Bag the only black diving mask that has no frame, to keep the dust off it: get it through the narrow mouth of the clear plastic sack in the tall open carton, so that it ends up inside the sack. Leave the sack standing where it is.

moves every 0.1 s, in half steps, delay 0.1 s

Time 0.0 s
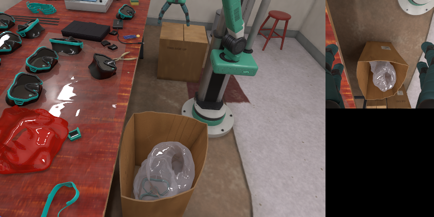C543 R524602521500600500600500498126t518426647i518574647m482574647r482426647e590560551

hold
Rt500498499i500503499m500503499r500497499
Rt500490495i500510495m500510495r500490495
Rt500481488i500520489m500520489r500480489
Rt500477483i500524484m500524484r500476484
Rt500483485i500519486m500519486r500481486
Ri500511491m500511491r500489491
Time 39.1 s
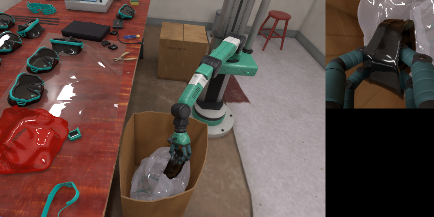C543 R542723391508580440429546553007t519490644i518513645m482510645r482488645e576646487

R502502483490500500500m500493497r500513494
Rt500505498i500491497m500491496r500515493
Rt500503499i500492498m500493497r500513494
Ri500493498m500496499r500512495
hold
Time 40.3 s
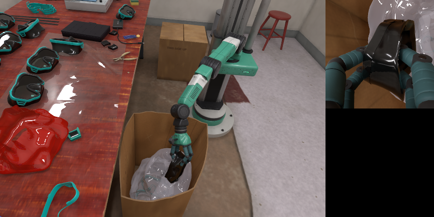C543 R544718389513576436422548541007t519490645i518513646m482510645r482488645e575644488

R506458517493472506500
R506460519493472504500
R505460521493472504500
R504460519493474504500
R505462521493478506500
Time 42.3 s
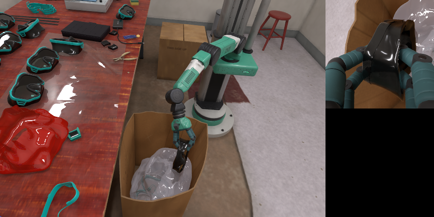C543 R546701397529571436411544509007t519490645i518513646m482510645r482488645e571629493

hold
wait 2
R510482510502498500500
R522466515506498501500
R538456516508498500500
R549464509509500502500
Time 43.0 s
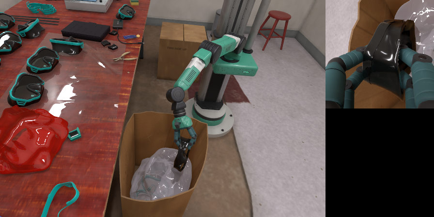C543 R549697399529573438411544509007t519490645i518513646m482510645r482488645e574622494

R555470506509500502500
R550474503507500503500
R531486501
R513494501502500500500
hold
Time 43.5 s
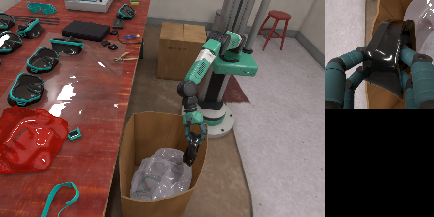C543 R559692400528576442410543512007t519490645i518513646m482510645r482488645e580612493

hold
R498500500
hold
hold
hold
hold
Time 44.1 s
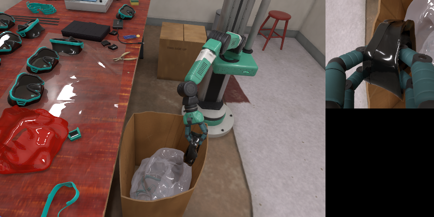C543 R559692400529576442410543512007t519490645i518513646m482510645r482488645e579612493

R501504496501504506500
R505508493503508514500
R510514490503514522500
R511516487504516526500
R512516489503514524500t500504498i500492497r500513494
R508510490503512520500t500505498i500490496m500494498r500515493
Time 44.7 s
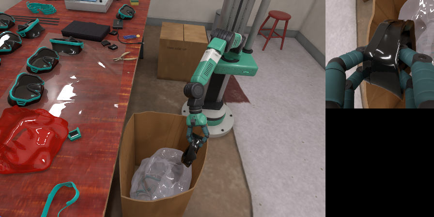C543 R560695398513581442407530521007t519490645i518513646m482510645r482488645e586608491

R505506495t500504498i500492497m500495499r500513494
R503502497t500503499i500493498m500496499r500512495
hold
hold
hold
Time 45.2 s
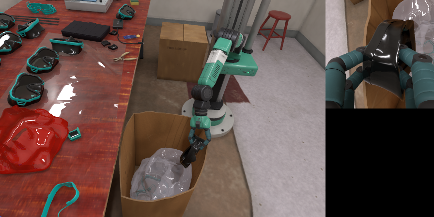C543 R561696397505582442406523525007t519490644i518513645m482510645r482488645e588607491

hold
R502498500
hold
hold
R500498502
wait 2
R487492495502496498500
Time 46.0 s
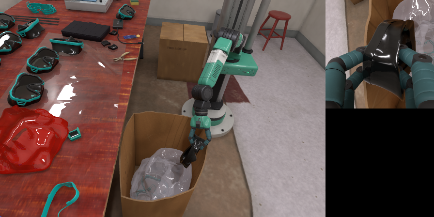C543 R561696397505582442406523525007t519490644i518513645m482510645r482488645e589607491

R473484490505492495500
R460476485508488492500
R457474483510488491500
R458476487509488494500
R467482491507492494500
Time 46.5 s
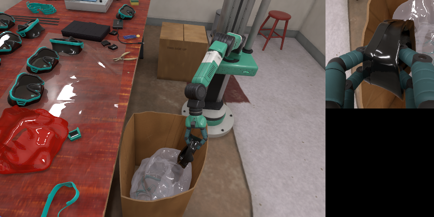C543 R554692394514584448406527519007t519490644i518513645m482510645r482488645e582619489

R482488494503494497500
hold
hold
R500500500
hold
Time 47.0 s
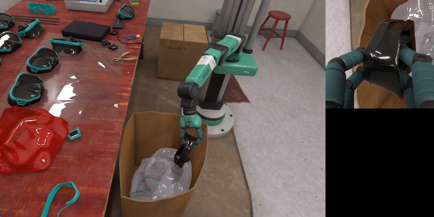C543 R551690393517585451406528516007t519490644i518513645m482510645r482488645e580626488

R500504500
R500514500e500510500
R500532500e500526500
R500550500e500540500
R500546500e500540500
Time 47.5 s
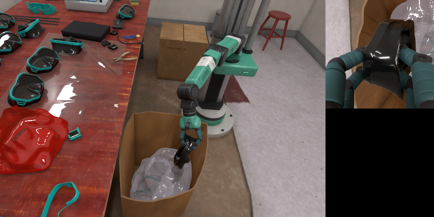C543 R551694393517585450406528516007t519490644i518513645m482510645r482488645e580630488

R500540500e500538500
R500534500e500534502
R500534500e500534502
R500534500e500534502
R500532500e500534502
